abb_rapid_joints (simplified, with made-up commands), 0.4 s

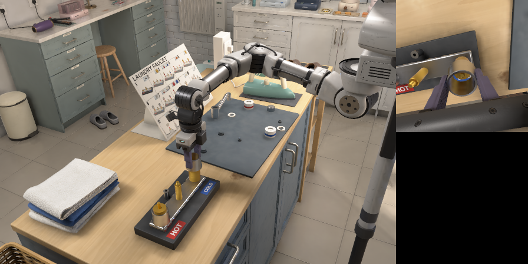R joints 10 101 -90 98 -79 89 84, 643 333 132, 0 -1 -100, 6 -100 1, 46. Torso joints 671. Base. Camera 106 1108 838, 46 -70 -54, -85 -52 -5
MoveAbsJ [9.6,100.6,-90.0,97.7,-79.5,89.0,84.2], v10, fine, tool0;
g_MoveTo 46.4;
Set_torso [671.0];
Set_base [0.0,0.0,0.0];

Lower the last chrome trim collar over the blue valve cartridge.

MoveAbsJ [9.6,100.4,-90.3,97.8,-79.7,88.7,84.3], v10, fine, tool0;
g_MoveTo 36.6;
Set_base [-0.1,0.1,0.0];
